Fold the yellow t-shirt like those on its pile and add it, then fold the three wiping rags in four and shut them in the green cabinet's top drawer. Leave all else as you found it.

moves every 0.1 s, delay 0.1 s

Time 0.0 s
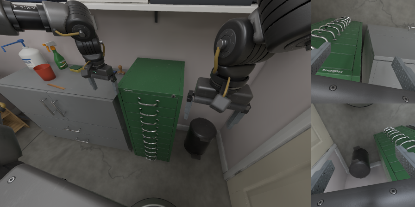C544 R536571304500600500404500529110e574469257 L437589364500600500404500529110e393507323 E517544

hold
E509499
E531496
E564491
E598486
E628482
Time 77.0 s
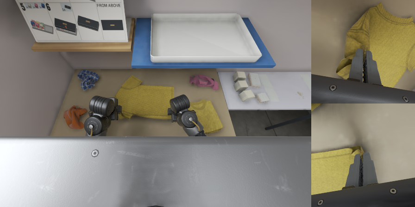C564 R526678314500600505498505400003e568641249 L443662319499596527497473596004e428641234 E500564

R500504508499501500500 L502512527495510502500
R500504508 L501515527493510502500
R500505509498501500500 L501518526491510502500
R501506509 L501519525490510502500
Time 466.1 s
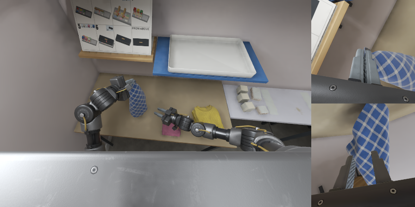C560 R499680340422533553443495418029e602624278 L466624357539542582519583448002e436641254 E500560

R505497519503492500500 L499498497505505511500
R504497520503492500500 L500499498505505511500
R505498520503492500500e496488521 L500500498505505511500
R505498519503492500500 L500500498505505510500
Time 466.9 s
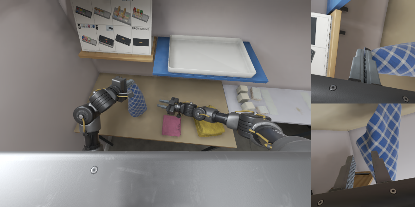C560 R503678355412529538461502408029e598617292 L466623356538542582488590459002e434641254 E500560

L500500500
hold
hold
hold
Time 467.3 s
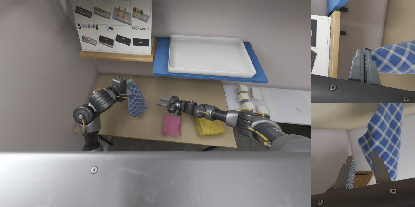C560 R503678356411529536463502407029e598616293 L466623356537542582485591460002e434641254 E500560

hold
hold
R500500499
L500500500
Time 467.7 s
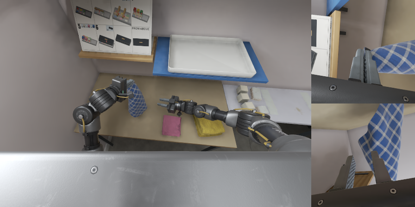C560 R503678356411529536463502407029e598616293 L466623356538542582485591460002e434641253 E500560

hold
hold
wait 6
L500500500502502504500e499499502
L500500500503505508500
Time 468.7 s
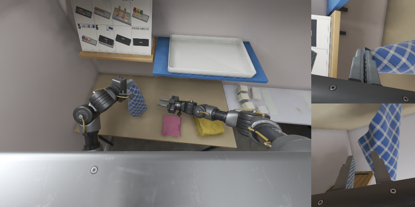C560 R503678356411529536463502407029e598616293 L466623356538542582485591460002e434641253 E500560

L500500500504506511500e496499503
L499500500505506511500
L500500499505506511500
L500500499505506511500
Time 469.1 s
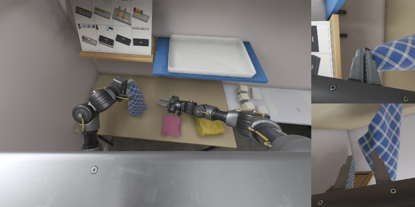C560 R503678356411529536463502407029e598616293 L466623356538543582472590466002e433641254 E500560

L500499499505506511500
L500500500505506511500
L500500500504506511500
L500500500504506511500
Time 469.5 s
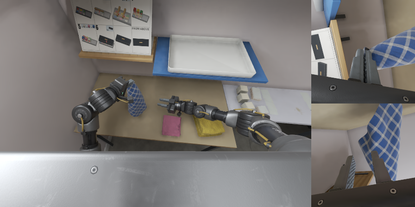C560 R503678356411529536463502407029e598617293 L466623356538543582457587474002e431641255 E500560

L500500500505506511500
L500500500505505510500
L500500500503503507500
hold
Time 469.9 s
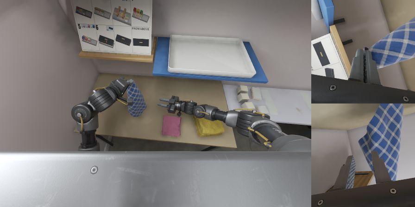C560 R503678356411529536463502407029e598617293 L466623356538544582443580484002e429641255 E500560

hold
hold
hold
hold
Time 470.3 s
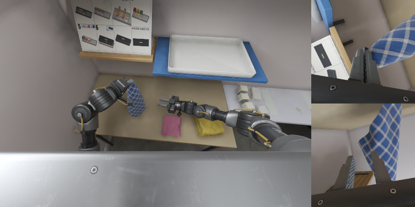C560 R503678356411529536463502407029e598617293 L466623356538544582441579484002e429641255 E500560

hold
hold
hold
hold
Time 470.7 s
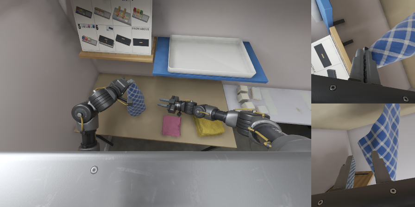C560 R503678356411529536463502407029e598617293 L465623356538544582441579484002e429641255 E500560

hold
hold
hold
hold
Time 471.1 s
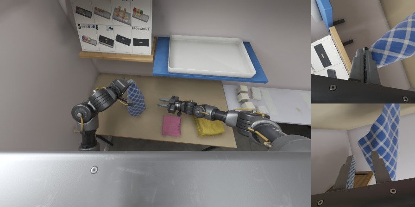C560 R503678356411529536463502407029e598617293 L465623356538544582441579484002e429641255 E500560

hold
hold
hold
hold
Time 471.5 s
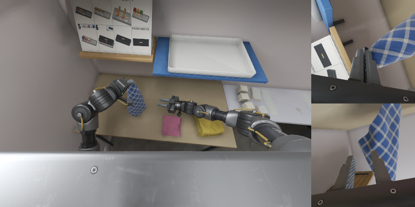C560 R503678356411529536463502407029e598617293 L465623356538544582441579484002e429641255 E500560

hold
hold
hold
hold
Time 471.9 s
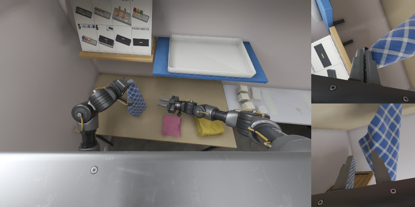C560 R503678356411529536463502407029e598617293 L466623356538544582441579484002e429641255 E500560

hold
L501499498500506500500
L502500497500512500500
L501500497500516500500
L501502496500516500500
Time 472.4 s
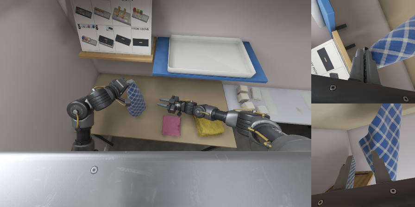C560 R503678356411529536463502407029e598617293 L466623355547544577440579491002e418638261 E500560

L501501495500516500500e462487517
L502500494500516500500e459485515
L501500495500516500500e461484515
L501500495500516500500e465483514
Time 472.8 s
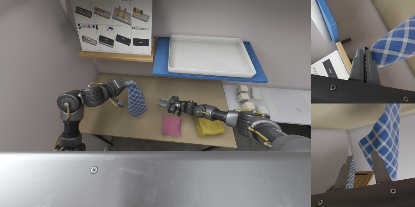C560 R503678356411529536463502407029e598616293 L467623353561544566439579504002e403633266 E500560

L500501495500516500500e468482513
L501500495500516500500e471482514
L501500495500516500500e474482514
L502500495500516500500e475481514
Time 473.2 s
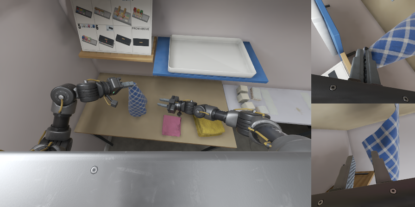C560 R503678356411529536463502407029e598616293 L467623352572544554441579514002e395628270 E500560

L501500495500516500500e479481515
L500501494500516500500e480480515
L500500494500516500500e482480516
L500500494500516500500e484480517
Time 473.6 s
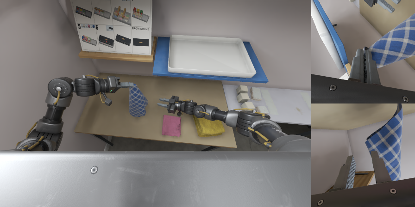C560 R503678356411529536463502407029e598616293 L467624349582544536446579528002e385620276 E500560

L500500495500516500500e487480518
L500500495500515500500e487479518
L500500495500515500500e486476519
L500500494500516500500e488475520
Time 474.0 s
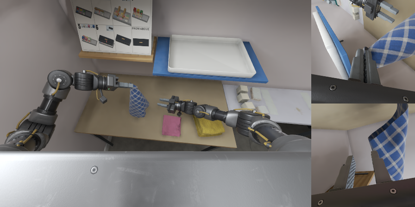C560 R503678356411529536463502407029e598616293 L467624348587544521451579537002e381614281 E500560

L499500494500516500500e490475521
L499500494500516500500e493475522
L499501494500516500500e495475522
L499500495500515500500e498476522
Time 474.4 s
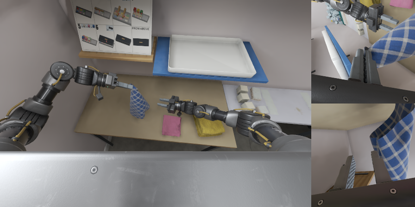C560 R503678356411529536463502407029e598616293 L467624345590544500461579547002e377602291 E500560

L499500496500510500500e499483515
L499500498
hold
hold
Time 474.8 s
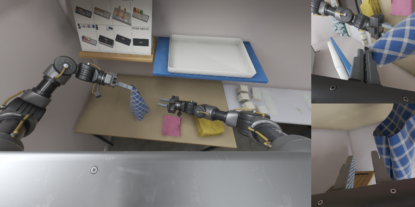C560 R503678356411529536463502407029e598616293 L467624344590544492466579550002e376598295 E500560

hold
hold
hold
L501500500
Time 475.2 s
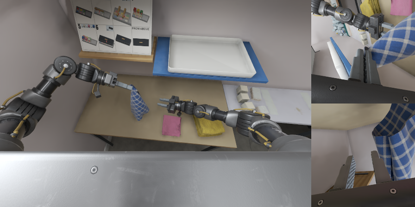C560 R503678356411529536463502407029e598616293 L467624344590544492466579550002e377598295 E500560

hold
hold
hold
hold
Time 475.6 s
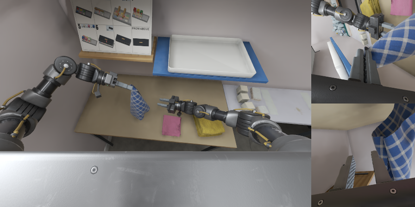C560 R503678356411529536463502407029e598616293 L467624344590544492466579550002e377598295 E500560

hold
hold
hold
hold
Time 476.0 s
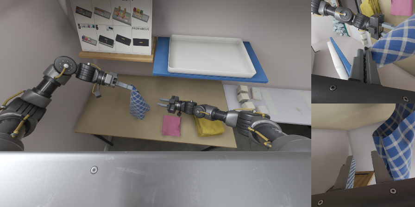C560 R503678356411529536463502407029e598616293 L467624344590544492466579550002e377598295 E500560

hold
hold
hold
hold
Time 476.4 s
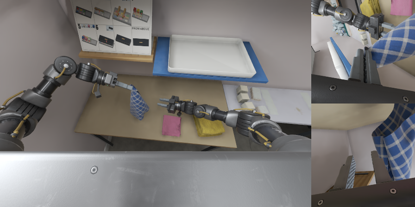C560 R503678356411529536463502407029e598616293 L467624344590544492466579550002e377598295 E500560

hold
hold
hold
hold
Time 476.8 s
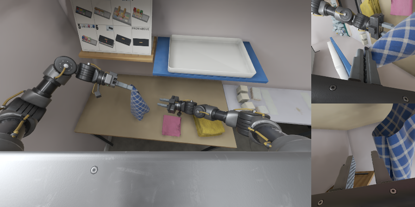C560 R503678356411529536463502407029e598616293 L467624344590544492466579550002e377598295 E500560

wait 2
R492488498501500502494
R483477496501500504500
R477469494501499505500
R477469494501499504500
